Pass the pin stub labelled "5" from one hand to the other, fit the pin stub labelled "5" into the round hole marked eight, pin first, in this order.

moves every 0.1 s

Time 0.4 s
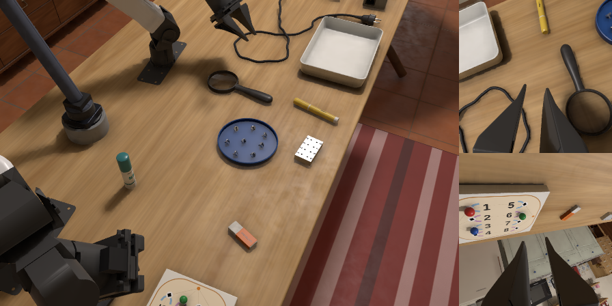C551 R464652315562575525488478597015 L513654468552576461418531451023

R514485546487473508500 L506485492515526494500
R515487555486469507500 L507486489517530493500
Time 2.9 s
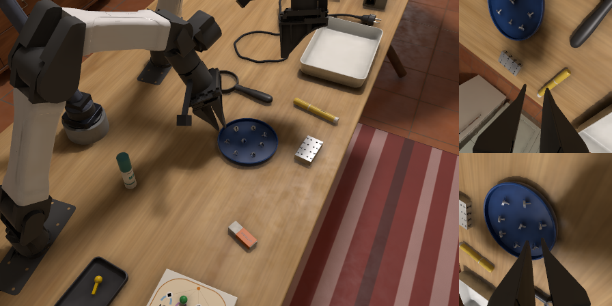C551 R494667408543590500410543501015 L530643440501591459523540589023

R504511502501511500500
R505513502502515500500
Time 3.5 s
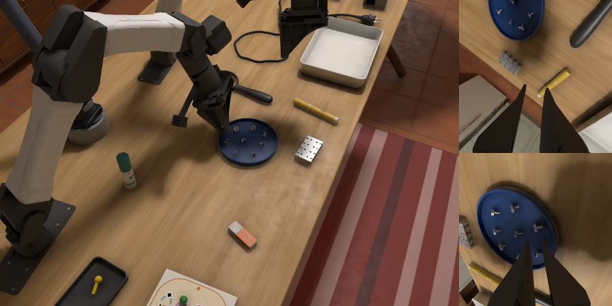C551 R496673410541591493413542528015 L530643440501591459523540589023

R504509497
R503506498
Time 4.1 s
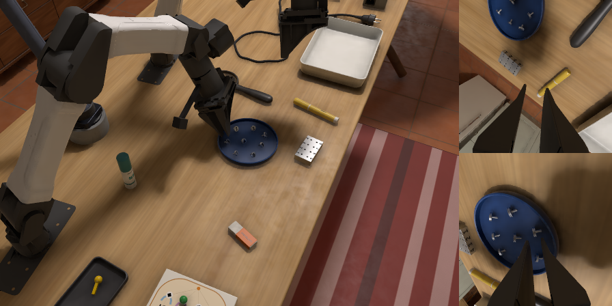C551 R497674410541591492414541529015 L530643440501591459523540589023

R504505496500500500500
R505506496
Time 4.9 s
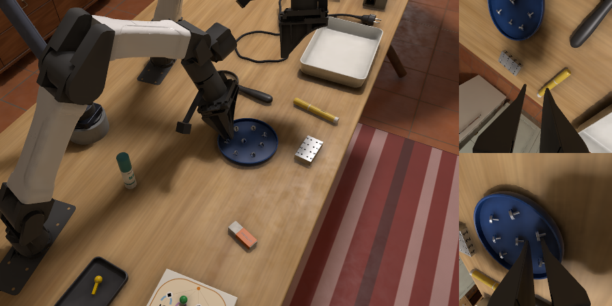C551 R499676409543590493414543529015 L530643440501591459523540589023

hold
hold
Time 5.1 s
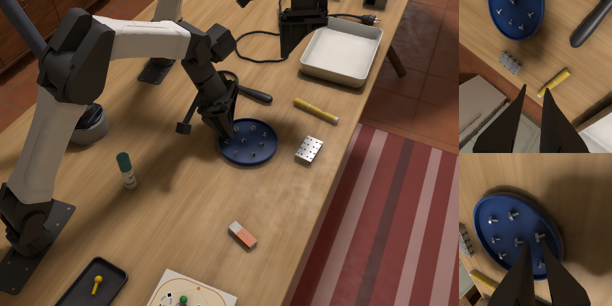C551 R499676409542590493414542529015 L530643440501591459523540589023

hold
R501502498499500500496
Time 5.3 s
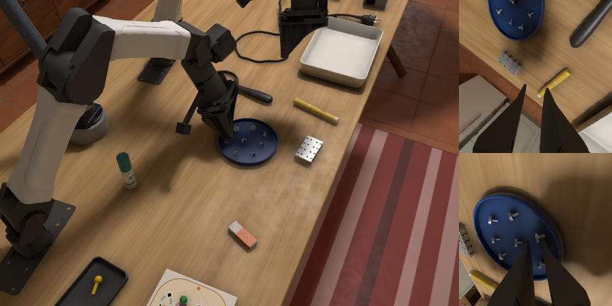C551 R498676409542590493414542529015 L530643440501591459523540589023

hold
R501502497499500500497
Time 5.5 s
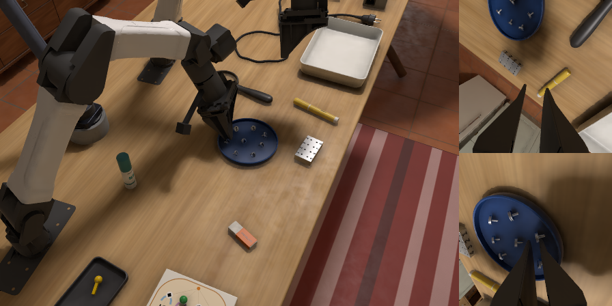C551 R499676409542590493414542529005 L530643440501591459523540589023

hold
R501502498499500500497
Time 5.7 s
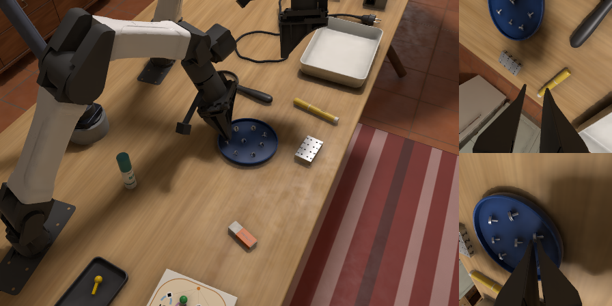C551 R499676409542590493414542529002 L530643440501591459523540589023

hold
hold
hold
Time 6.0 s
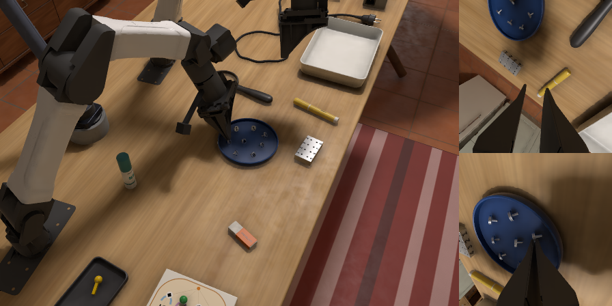C551 R499676409542590493414542529002 L530643440501591459523540589023

R501493497499499499500 L497500495
R501484497498498496506 L493498490501503500500
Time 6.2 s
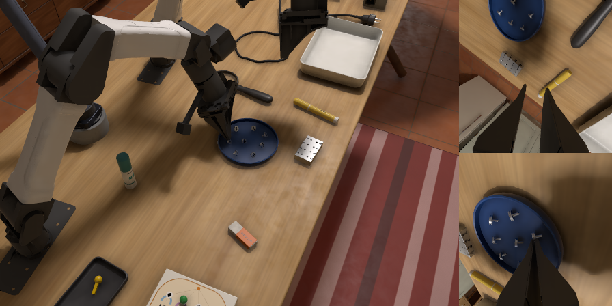C551 R498675409543590493414543528002 L529643439500591459524540589023

R502476498496495491500 L488496485501504500500
R503471499495492486500 L484494483501504500500
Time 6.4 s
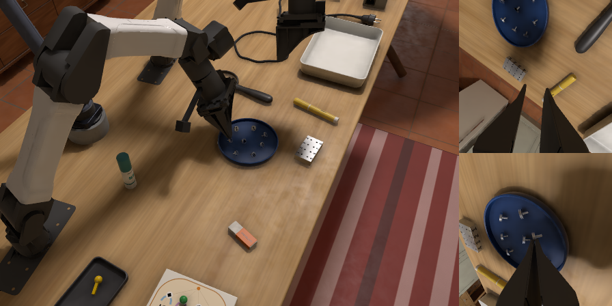C551 R499672408548587491416549524002 L527643436498591459527540588023

R504469502495489483500 L482492481500504500500
R506471504496489483500 L481490481500505500500
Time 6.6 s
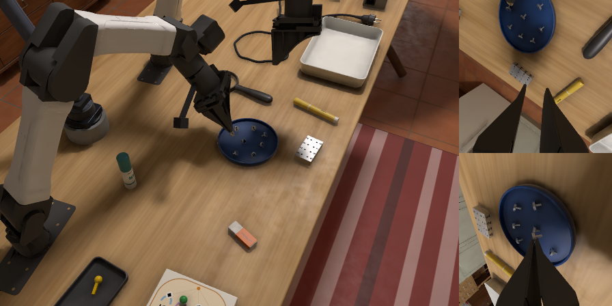C551 R500667408558581493420558516002 L524642432497591459529540587023

R509474505495489483500 L481490481501505500500
R510477506495489483500 L482491481501506500500
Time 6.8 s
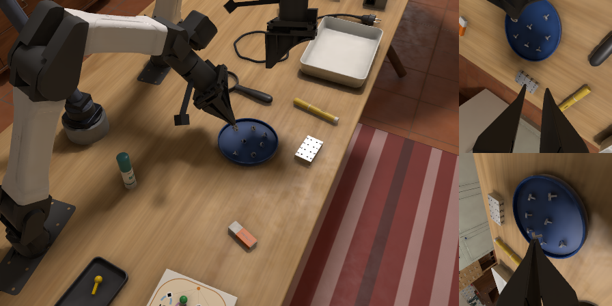C551 R502663410567574494426567509002 L520641428494592461532539586023

R510478506495489482500 L482492480500506499500
R511477507495490482500 L483495480500507500500
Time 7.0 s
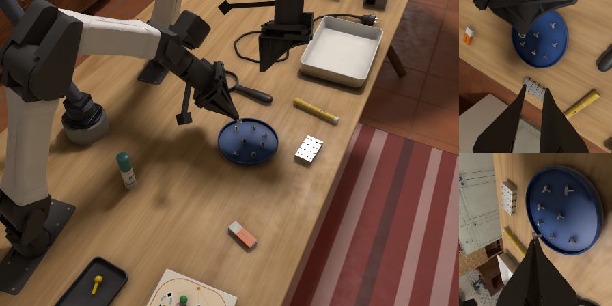C551 R504660411575566497434575502002 L517640424492592461536539585023

R513477508495490483500 L485500481500507500500
R513477508495490483500 L488504483501508500500
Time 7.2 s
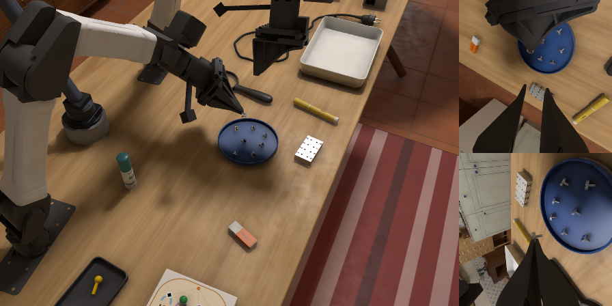C551 R507656413581558500442581495002 L514640421490592461540540582023

R512479507495491485500 L492508486501507501500
R510483506496493487500 L495511490501506501500
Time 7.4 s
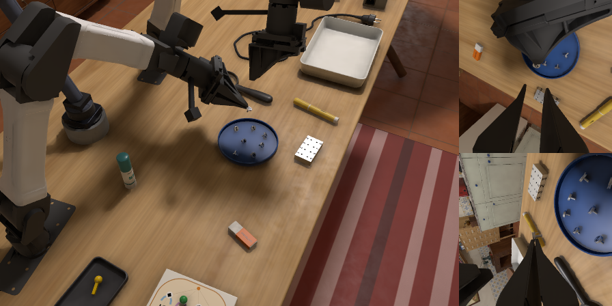C551 R509654414586551503450586489002 L512641419488592462544539581023

R506486505498495491500 L498509494501504501500
R502490503 L499507496500503500500
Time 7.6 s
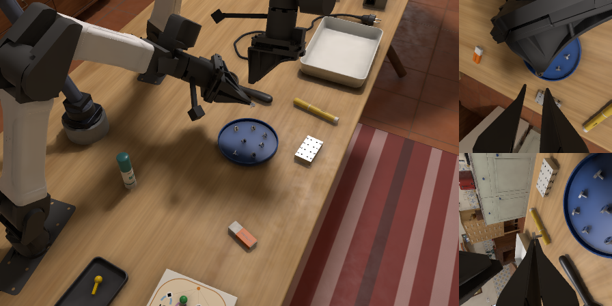C551 R510652415588547505454588486002 L512642418487592463545539580023

R500493501500499497500 L499505497
hold
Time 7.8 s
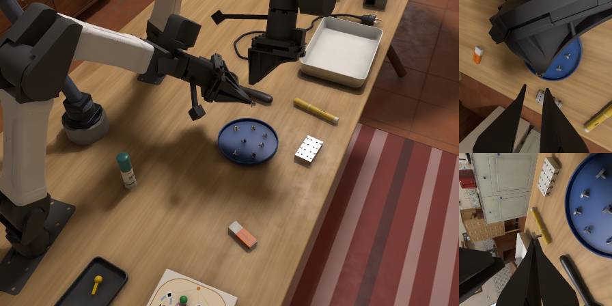C551 R511652415589546506455588486002 L512643418487592462546539580023

hold
R499494500
L500506498501502501500
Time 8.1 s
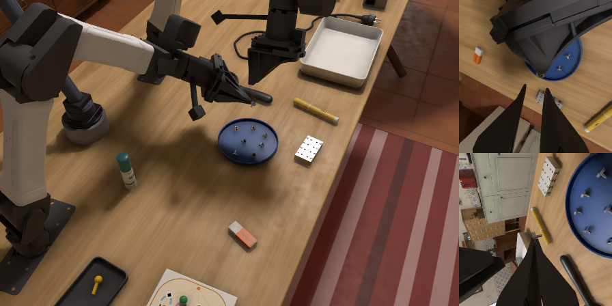C551 R511652415589546506455588486002 L512643418487592462546539580023

L502517495501505502500
L504527492501508502500
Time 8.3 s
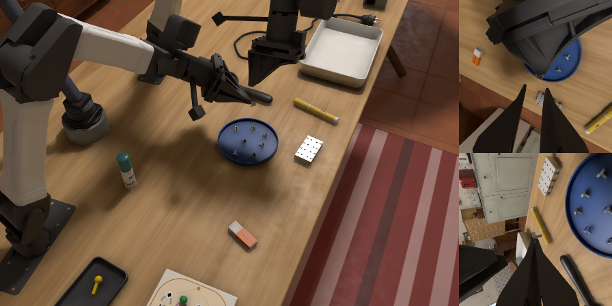C551 R511652415589546506455588486002 L512645417486592463547539579023

L504528491500508501500
L501522492499506500500
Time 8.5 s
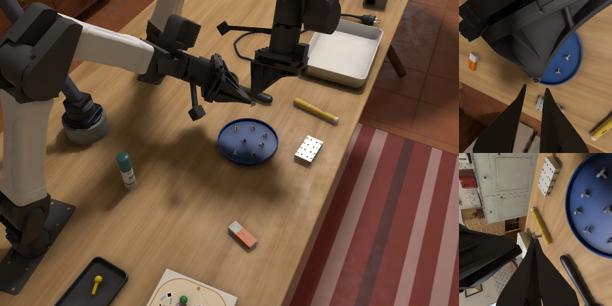C551 R511652415589546506455588486002 L514650416484592464551539577023

L499514495
L498508496
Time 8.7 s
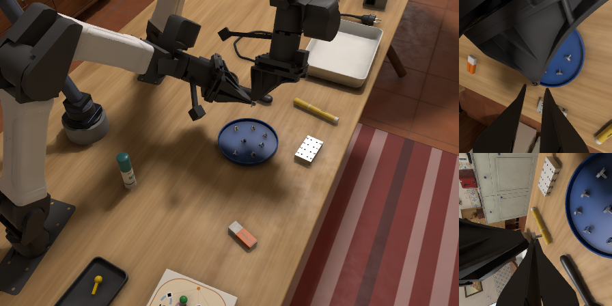C551 R511652415589546506455588486002 L514652415484592464553539575023

hold
hold
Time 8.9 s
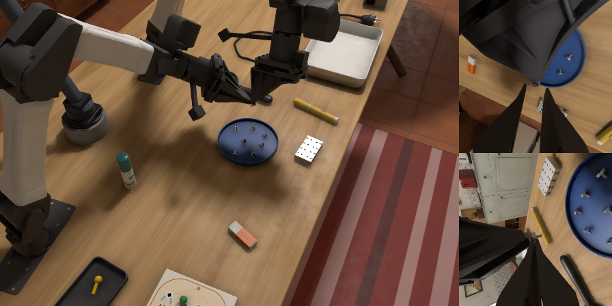C551 R511652415589546506455588486002 L514652415484592464553539575023

hold
L498506498
L497508497
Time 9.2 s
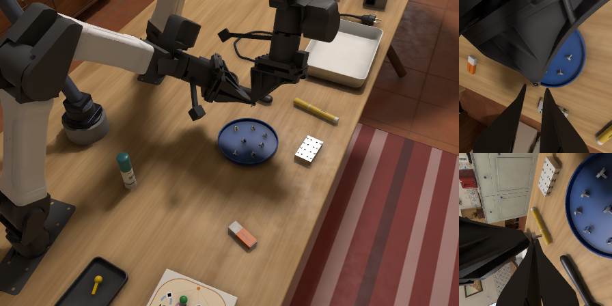C551 R511652415589546506455588486002 L514652415484592464553539575023

L496510496
L496511496501500502500
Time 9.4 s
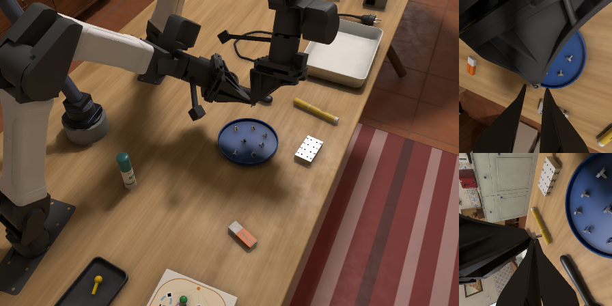C551 R511652415589546506455588486002 L513653414484592464554539575023

L496509497
L497507498
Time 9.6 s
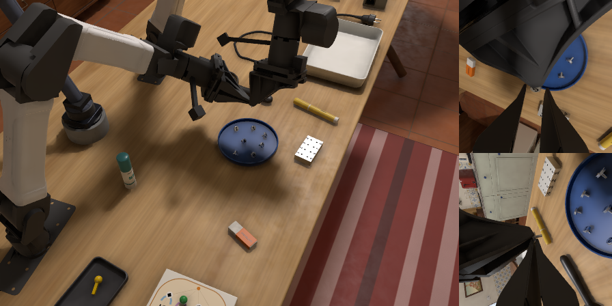C551 R511652415589546506455588486002 L513654414483592464553539575023

hold
hold
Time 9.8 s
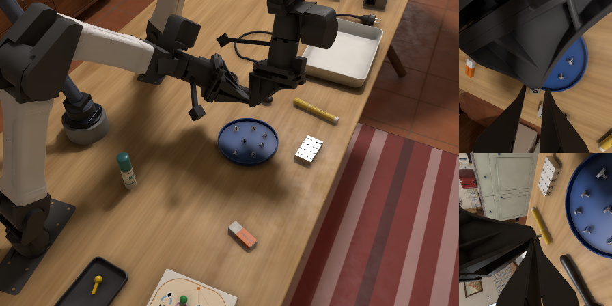C551 R511652415589546506455588486002 L513654414483592464553539575023

hold
L499502499
L500501500
L501499500
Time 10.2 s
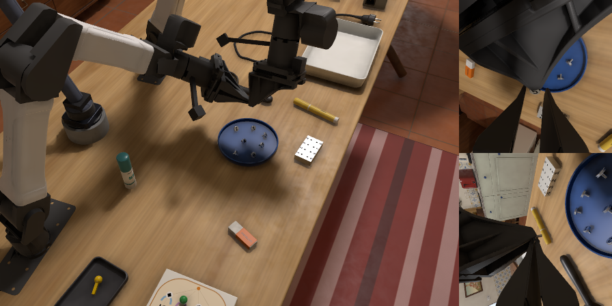C551 R511652415589546506455588486002 L513654414483592464552539576023

hold
L501499498
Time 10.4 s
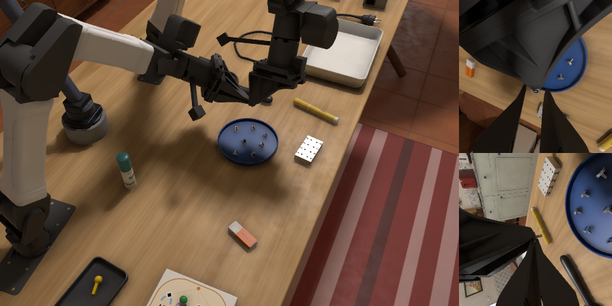C551 R511652415589546506455588486002 L513654414483592465553539575023

hold
L501500499500500500500
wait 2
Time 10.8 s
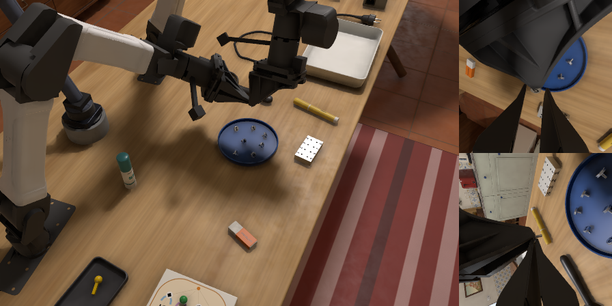C551 R511652415589546506455588486002 L513654414483592465553539575023

L501501500500500500493
hold
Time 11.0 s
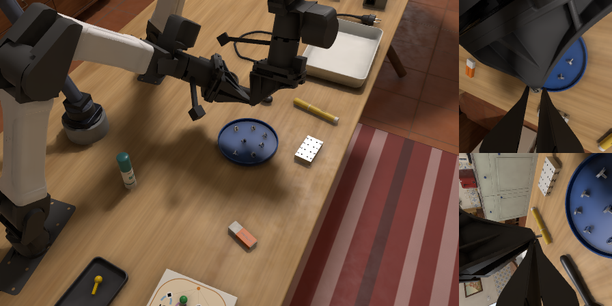C551 R511652415589546506455588486002 L513654414483592464553539575016

L500500499500500500494
hold
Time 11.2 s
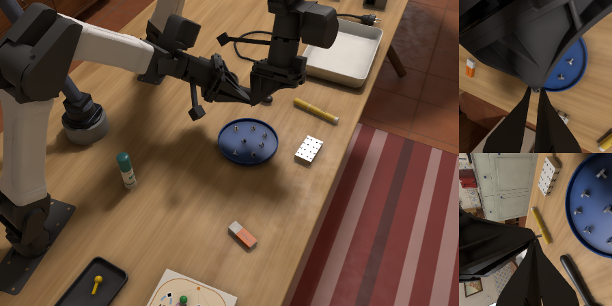C551 R511652415589546506455588486002 L513654414483592464553539575012

L501501499500500500496
hold
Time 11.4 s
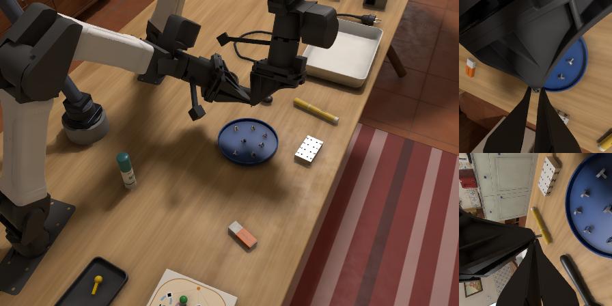C551 R511652415589546506455588486002 L513654414483592464553539575012

L501500500500500500496
hold
hold
